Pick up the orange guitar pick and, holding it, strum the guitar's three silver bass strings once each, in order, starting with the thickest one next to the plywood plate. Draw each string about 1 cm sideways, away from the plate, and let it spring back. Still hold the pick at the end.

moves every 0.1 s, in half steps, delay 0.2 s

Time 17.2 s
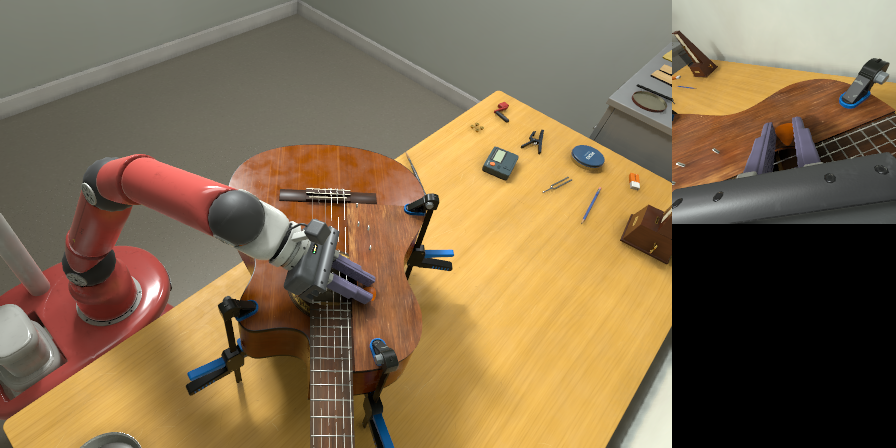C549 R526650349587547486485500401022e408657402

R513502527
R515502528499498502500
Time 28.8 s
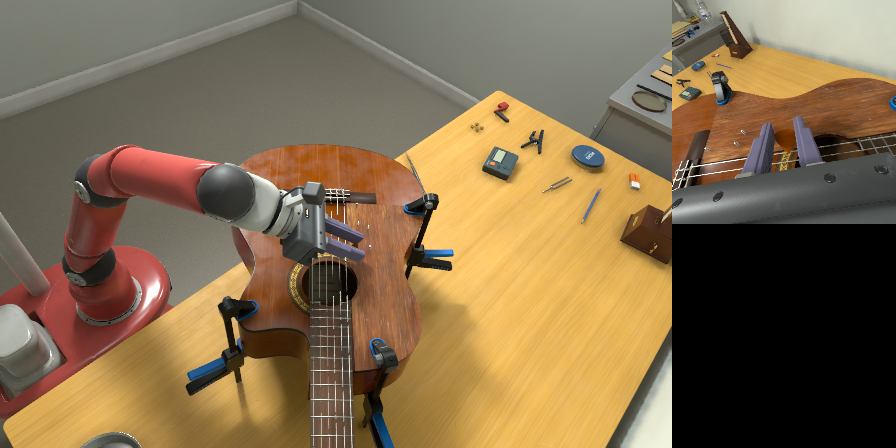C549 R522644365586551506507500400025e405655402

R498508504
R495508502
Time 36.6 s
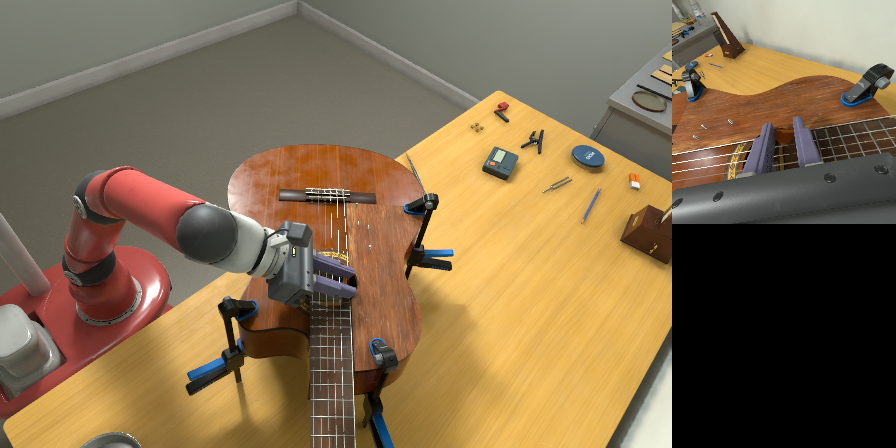C549 R518647349586550506507500400024e407658394

R492502503
R493500501
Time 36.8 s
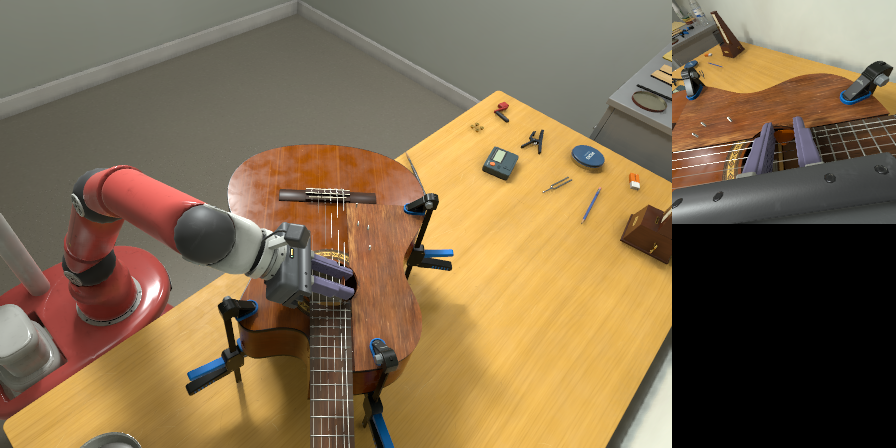C549 R517648349586550506507500400024e406657395

R491498500
R491498500
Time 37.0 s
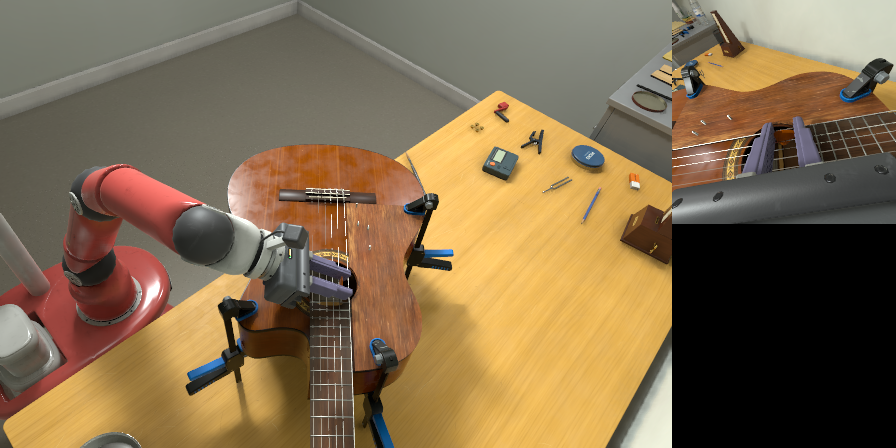C549 R517648349586550506507500400024e405657395

R491498500
R491498500
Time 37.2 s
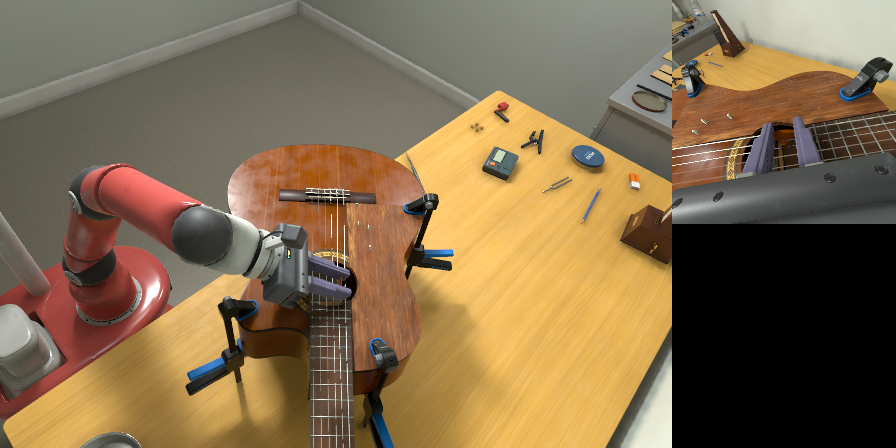C549 R516648349586550506507500400024e405656396

R488498501
R488498501
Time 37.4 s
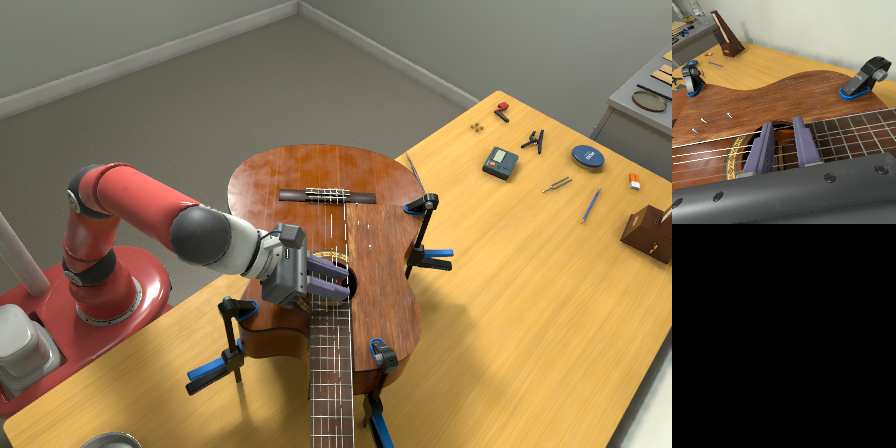C549 R516648349586550506507500400024e404656396

hold
hold
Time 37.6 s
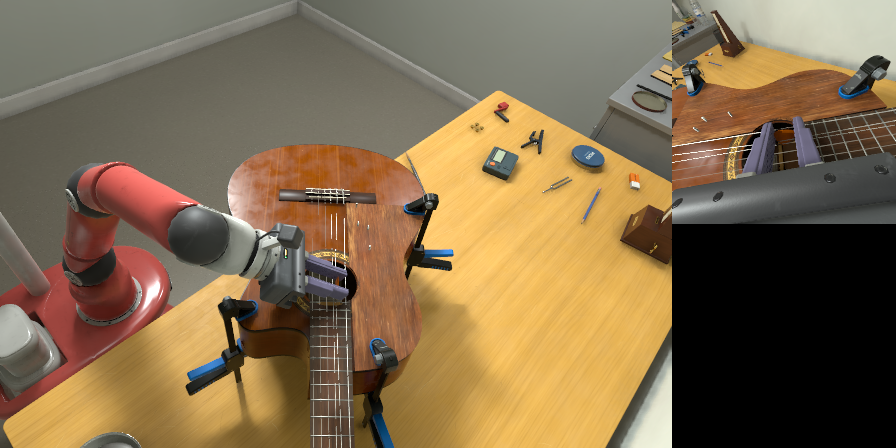C549 R515648349586550506506500400024e404656396

R496490500
R497480501
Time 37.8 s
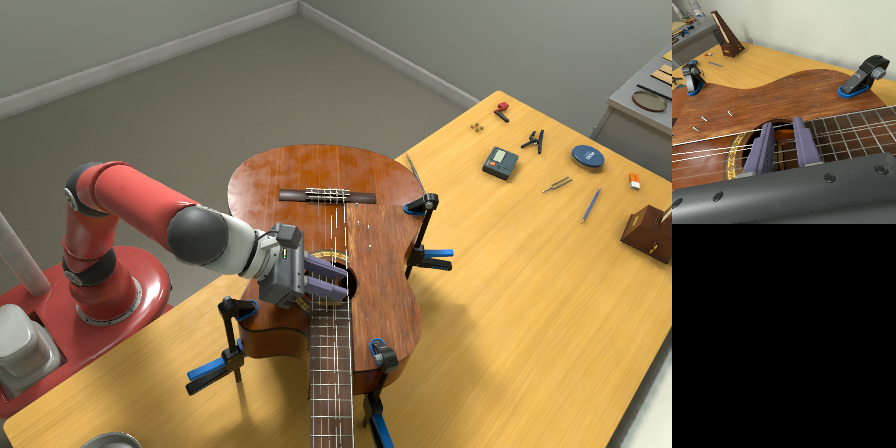C549 R515648349587550506506500400024e403655396

R500474500
R500474500
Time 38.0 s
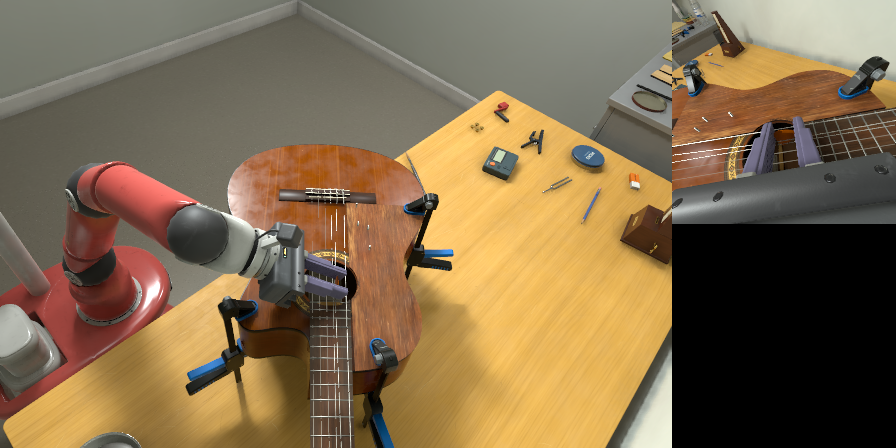C549 R515647349586550506506500400024e404655396

hold
R502502501
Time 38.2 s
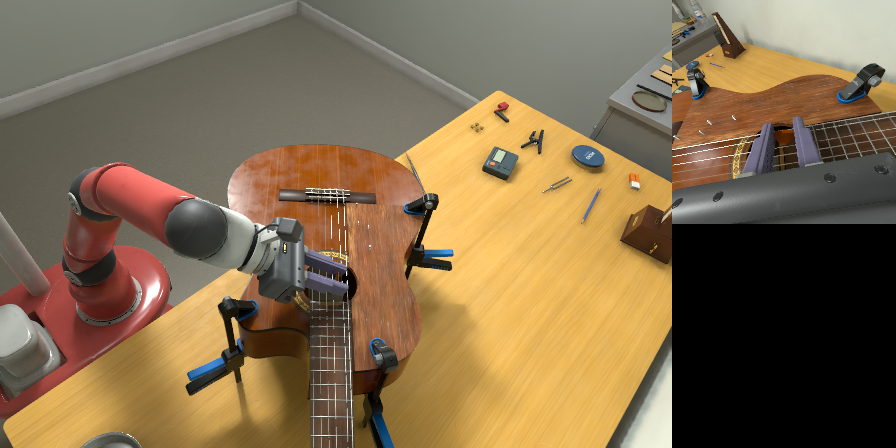C549 R515644349586550506506500400024e405657395

R501512503
R499518502
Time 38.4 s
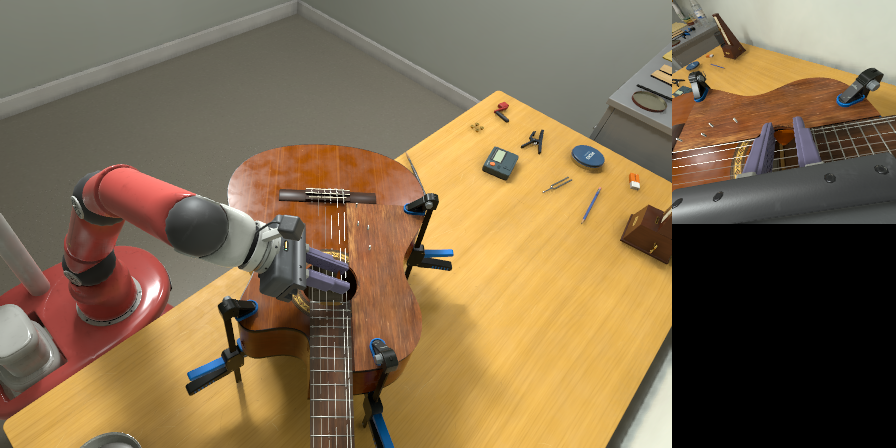C549 R515644348586550506507500400024e407657394

R495516502
R491510500
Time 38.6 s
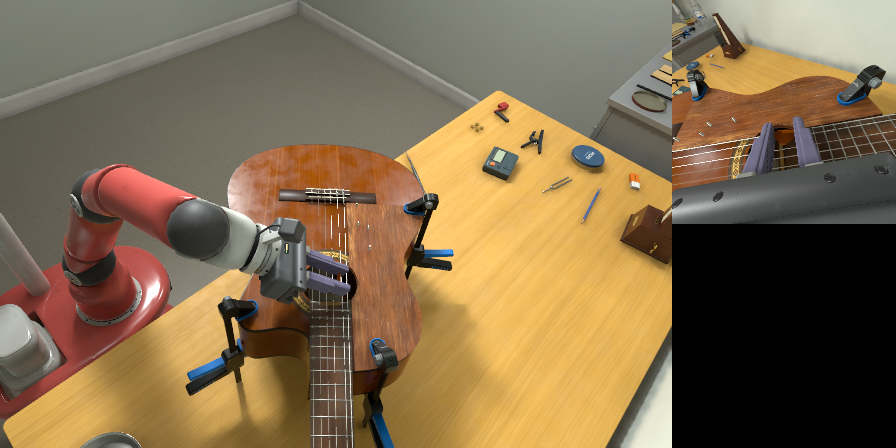C549 R516645349586550506507500400024e406657394

R490502502
R493502501
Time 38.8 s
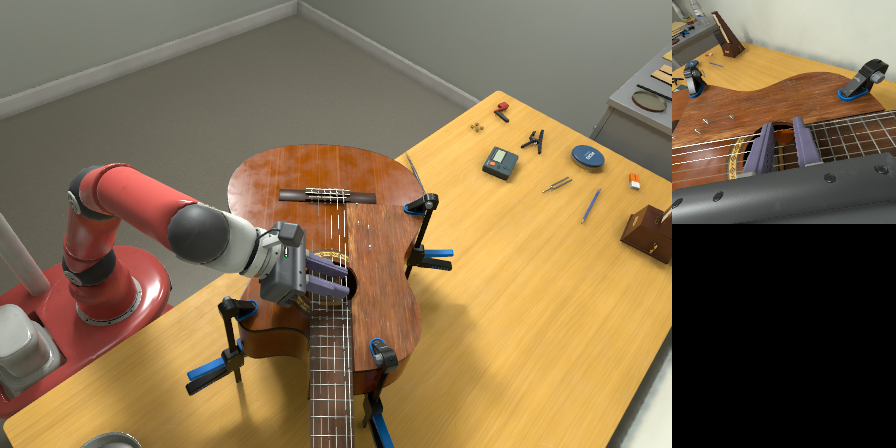C549 R515647349586550506507500400024e405656395

R493502501
R491502500
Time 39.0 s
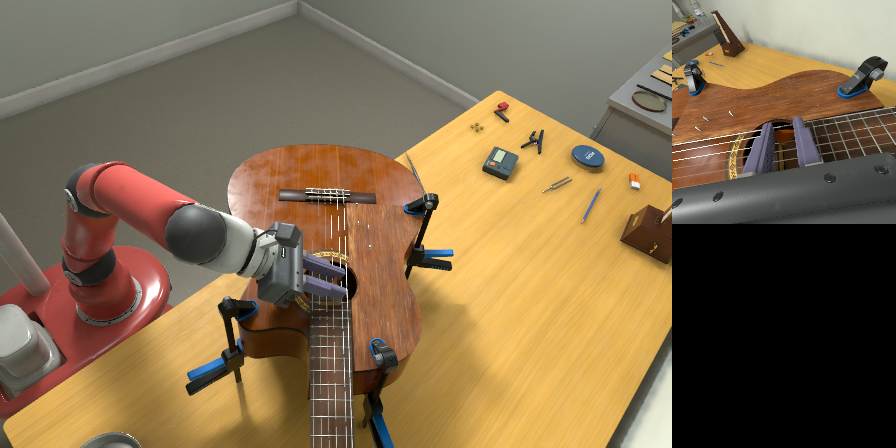C549 R514648349586550506507500400024e404656396

R491500500
R491498500
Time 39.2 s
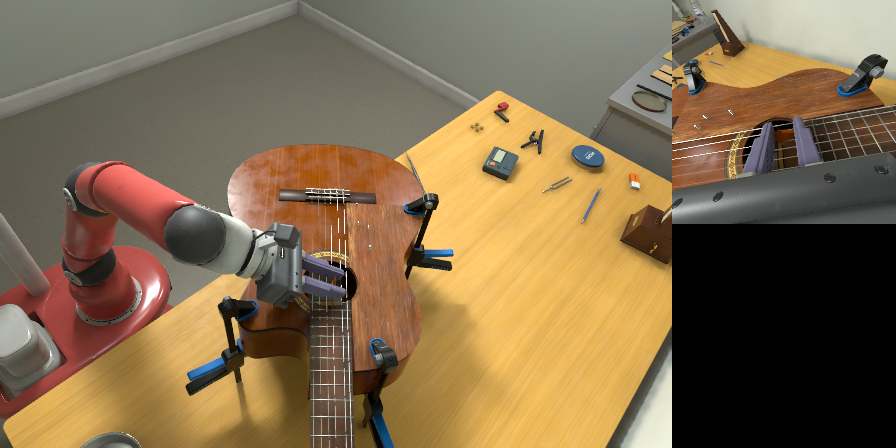C549 R514648349586550506507500400024e403655396

R491498500
R490498502
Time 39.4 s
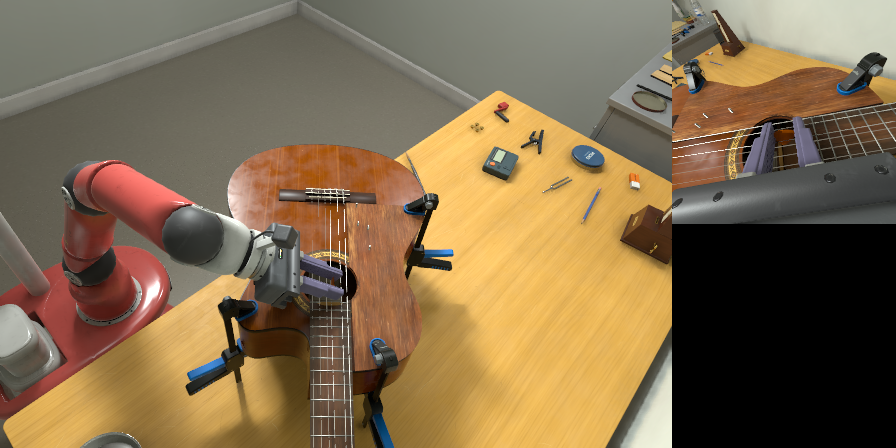C549 R513648349586550506507500400024e402655397

R490498502
R488498501
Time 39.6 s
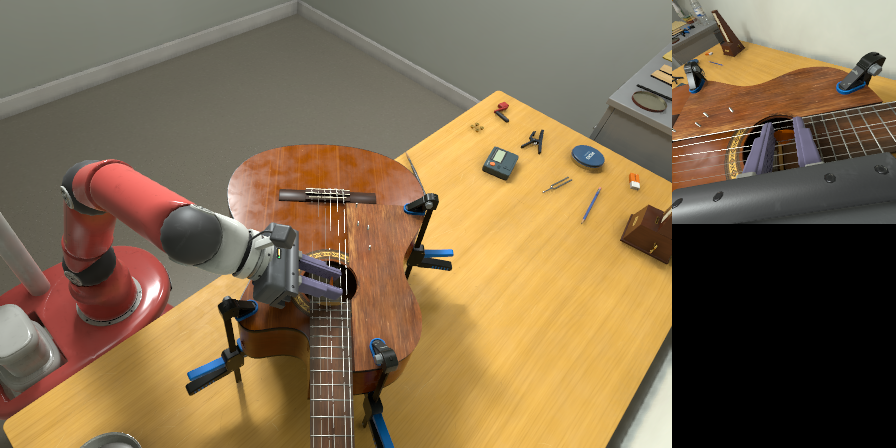C549 R513648349586550506506500400024e402655397

hold
hold
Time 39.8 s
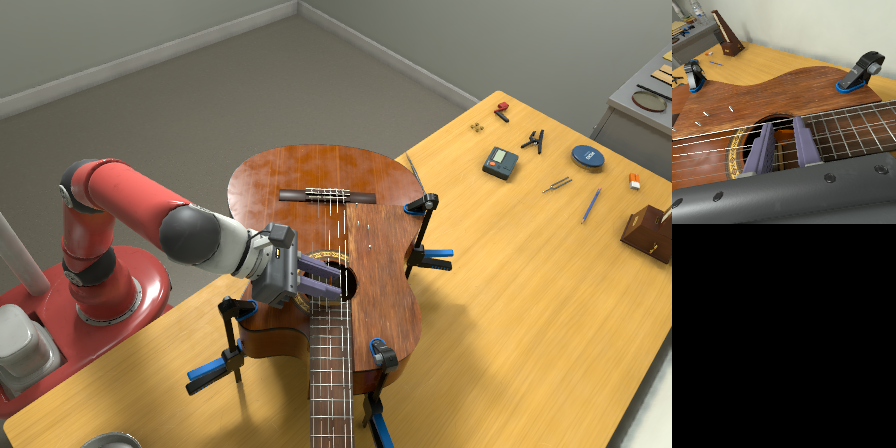C549 R512648349586550506506500400024e401654397

hold
R496488500
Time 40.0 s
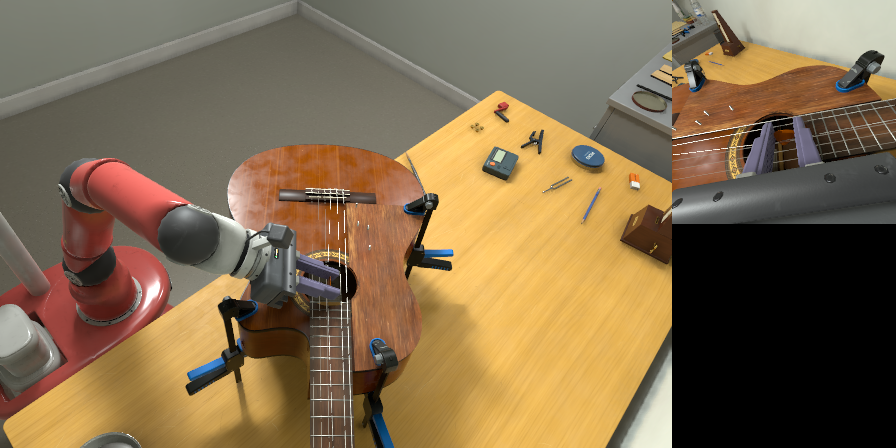C549 R512648349587550506506500400024e401654397

R497480501
R500474500
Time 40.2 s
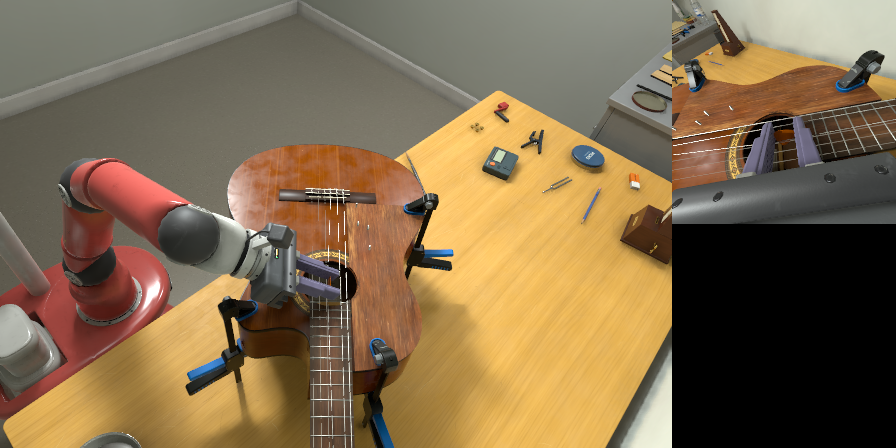C549 R512648349586550506506500400024e401654397

R502472501
R497462501
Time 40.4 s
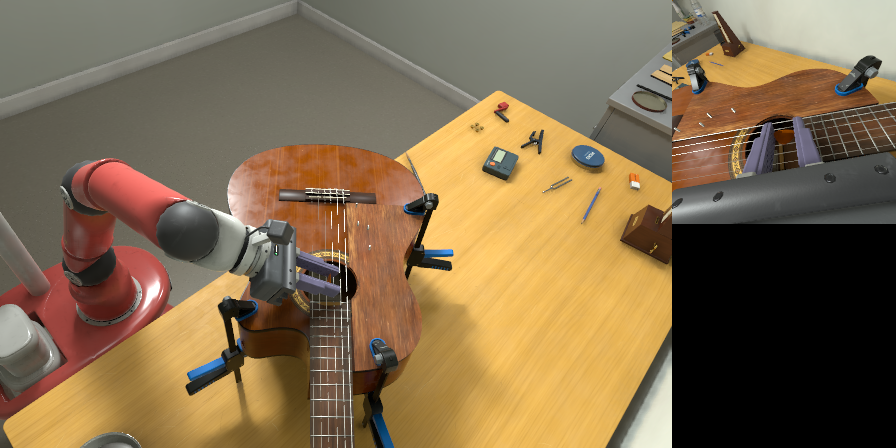C549 R512646349586550506506500400024e402655397

R488452501
R484450501
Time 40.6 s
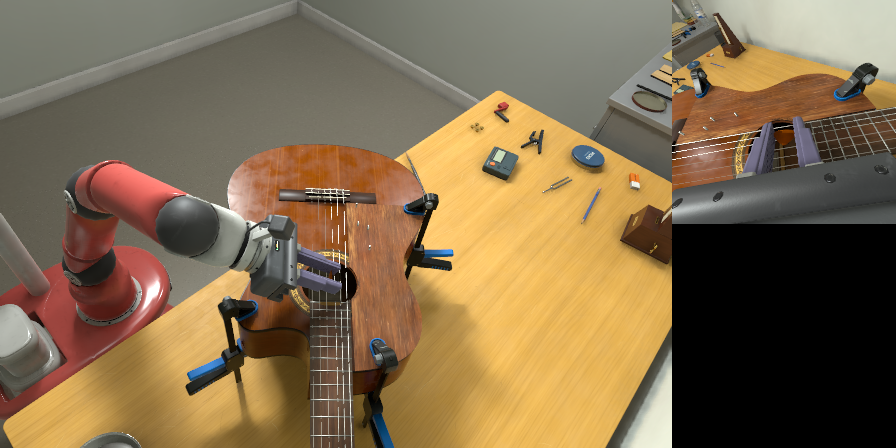C549 R512643348586550506506500400024e404656395

R487458500
R491474500
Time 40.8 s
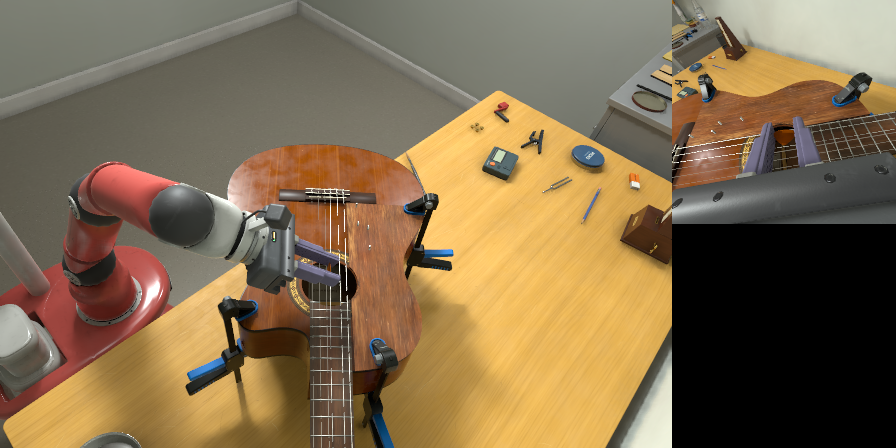C549 R511638348586550506506500400024e406657393

R496490503
R498496504
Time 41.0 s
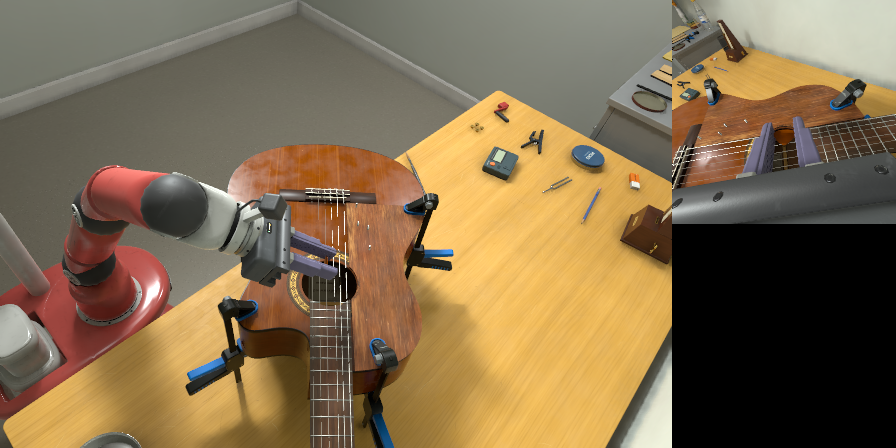C549 R510634348586550505506500400024e408659390

hold
hold
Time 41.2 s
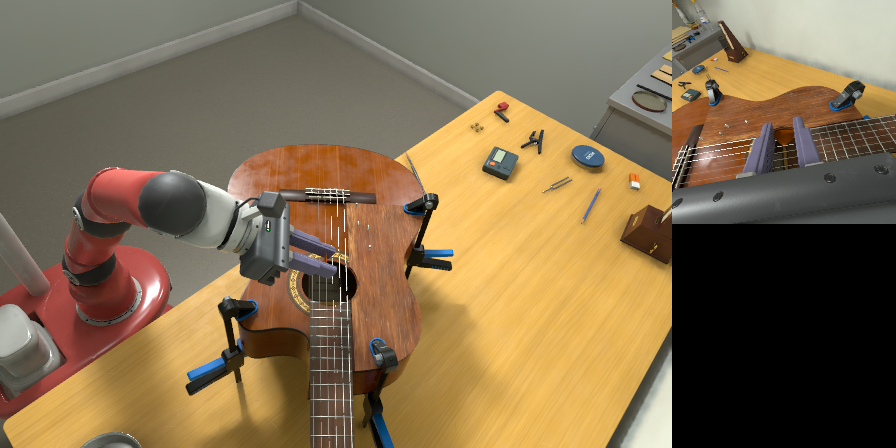C549 R510633348586550506507500400024e408660388

hold
hold
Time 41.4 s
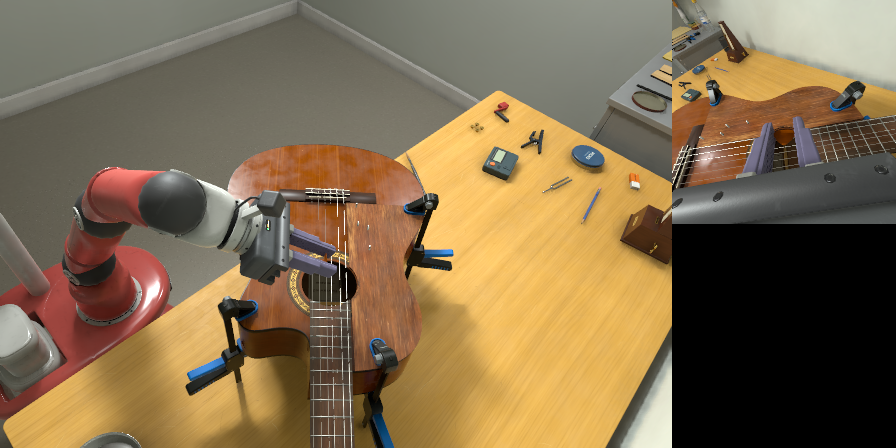C549 R510633348586550506507500400024e408660388

hold
hold
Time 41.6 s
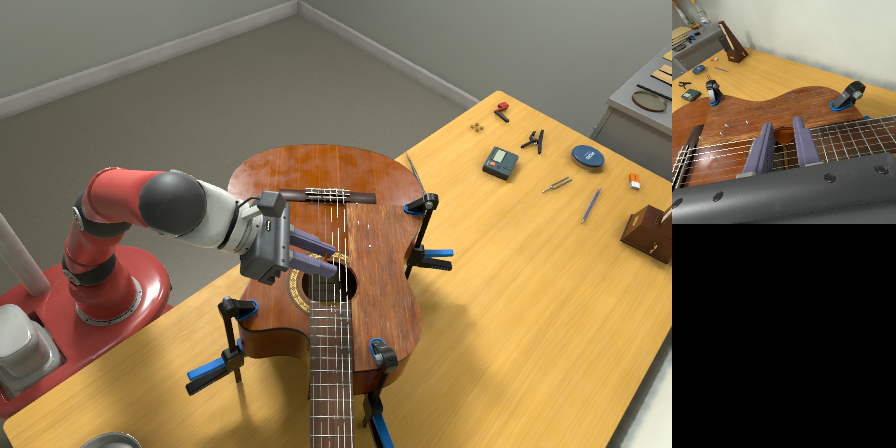C549 R510633348586550506507500400024e408660388

hold
hold
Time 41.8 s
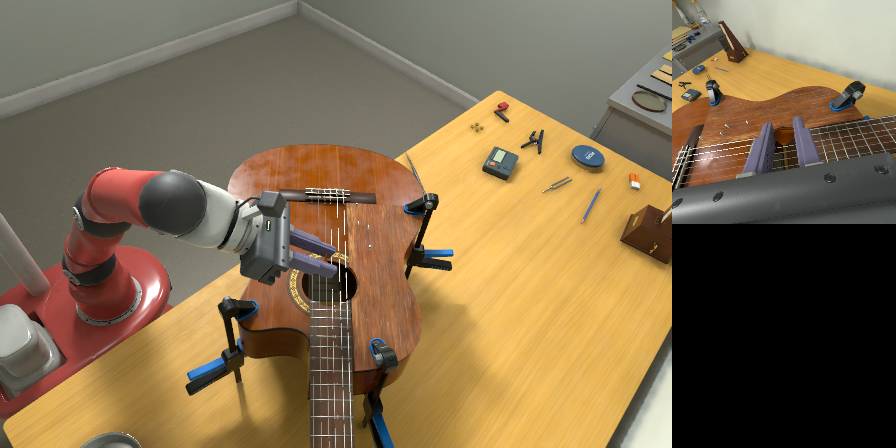C549 R510633348586550506507500400024e409660388

hold
hold
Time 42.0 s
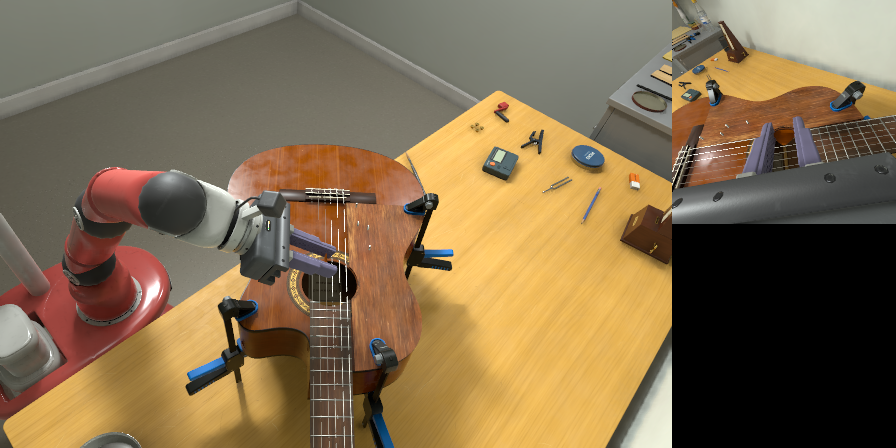C549 R510633348586550506507500400024e408660388

hold
hold
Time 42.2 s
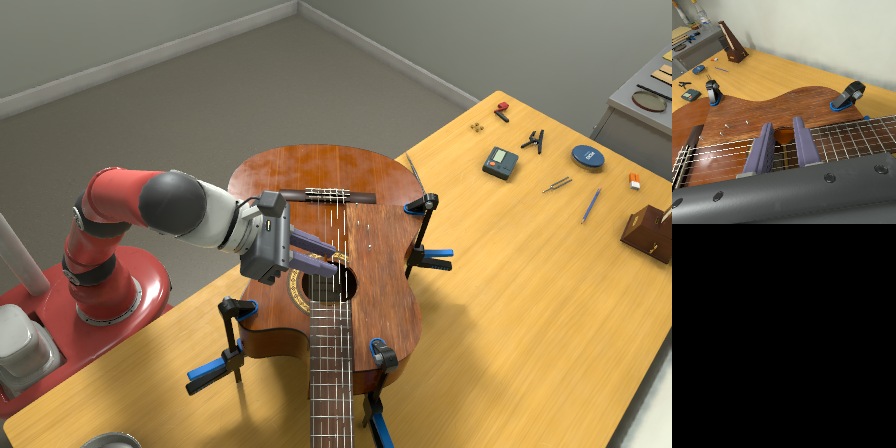C549 R510633348586550506507500400024e408660388

hold
hold
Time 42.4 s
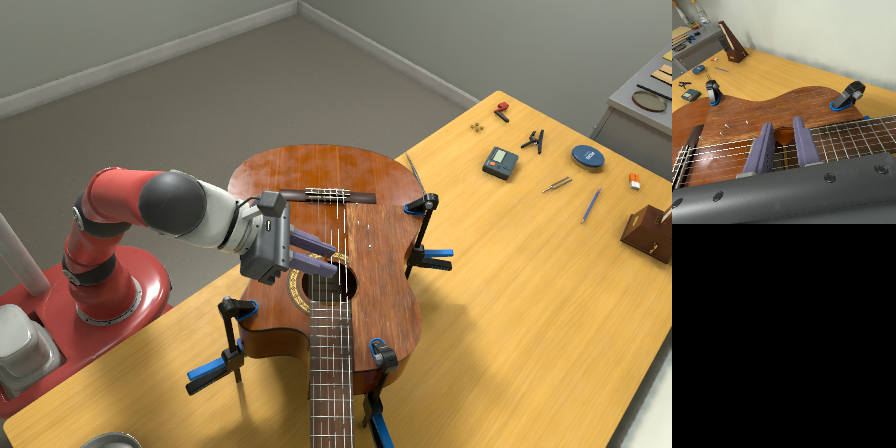C549 R510633348586550506507500400024e408660388

hold
hold
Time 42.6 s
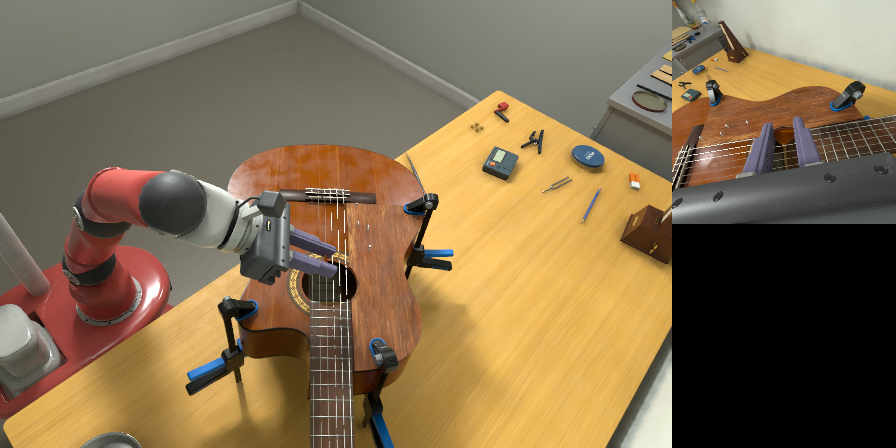C549 R510633348586550506507500400024e408660388

done
